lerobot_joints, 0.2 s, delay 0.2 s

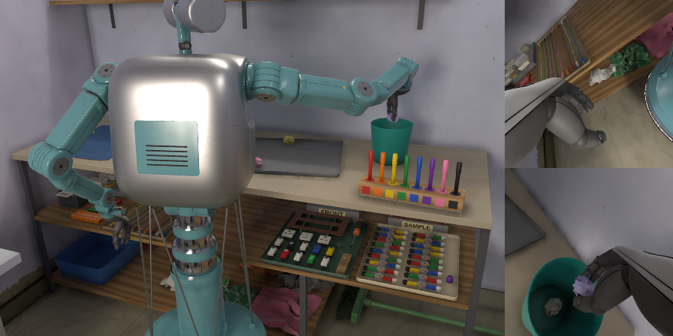R joints 59 61 -14 47 70 -73 -35, 538 -641 940, -1 1 -100, 100 5 0, 33, tips 15 21 124, 24 69 125, 6 70 126. L joints -45 24 -1 105 10 -27 15, 111 323 564, -26 0 -97, -97 0 26, 46, tips 15 -16 124, 21 -77 125, 4 -77 125. Torso joints 269. Base. Camera -1258 -467 1456, 91 19 -38, 19 -98 -4
{"right_j1.pos": 59.3, "right_j2.pos": 60.9, "right_j3.pos": -14.5, "right_j4.pos": 46.9, "right_j5.pos": 69.9, "right_j6.pos": -72.9, "right_j7.pos": -35.0, "right_grip.pos": 34, "right_thumb_x.pos": 15.2, "right_thumb_y.pos": 21.4, "right_thumb_z.pos": 124.2, "right_index_x.pos": 23.6, "right_index_y.pos": 69.0, "right_index_z.pos": 125.3, "right_middle_x.pos": 6.3, "right_middle_y.pos": 69.9, "right_middle_z.pos": 125.5, "left_j1.pos": -45.2, "left_j2.pos": 23.9, "left_j3.pos": -1.4, "left_j4.pos": 104.6, "left_j5.pos": 9.6, "left_j6.pos": -27.4, "left_j7.pos": 14.9, "left_grip.pos": 48, "left_thumb_x.pos": 15.1, "left_thumb_y.pos": -16.0, "left_thumb_z.pos": 124.3, "left_index_x.pos": 21.1, "left_index_y.pos": -77.4, "left_index_z.pos": 125.4, "left_middle_x.pos": 4.3, "left_middle_y.pos": -77.4, "left_middle_z.pos": 125.0, "t1.pos": 269.2, "forward.pos": 0.0, "left.pos": 0.0, "turn_left.pos": 0.0}

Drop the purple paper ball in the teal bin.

{"right_j1.pos": 57.7, "right_j2.pos": 60.7, "right_j3.pos": -14.1, "right_j4.pos": 47.2, "right_j5.pos": 70.1, "right_j6.pos": -71.8, "right_j7.pos": -35.1, "right_grip.pos": 47, "right_thumb_x.pos": 15.1, "right_thumb_y.pos": 14.4, "right_thumb_z.pos": 124.1, "right_index_x.pos": 23.6, "right_index_y.pos": 77.5, "right_index_z.pos": 125.2, "right_middle_x.pos": 6.3, "right_middle_y.pos": 78.5, "right_middle_z.pos": 125.5, "left_j1.pos": -45.1, "left_j2.pos": 23.9, "left_j3.pos": -1.4, "left_j4.pos": 104.6, "left_j5.pos": 9.5, "left_j6.pos": -27.4, "left_j7.pos": 14.9, "left_grip.pos": 48, "left_thumb_x.pos": 15.3, "left_thumb_y.pos": -16.2, "left_thumb_z.pos": 124.4, "left_index_x.pos": 21.0, "left_index_y.pos": -77.6, "left_index_z.pos": 125.4, "left_middle_x.pos": 4.3, "left_middle_y.pos": -77.3, "left_middle_z.pos": 125.1, "t1.pos": 269.3, "forward.pos": 0.0, "left.pos": 0.0, "turn_left.pos": 0.0}
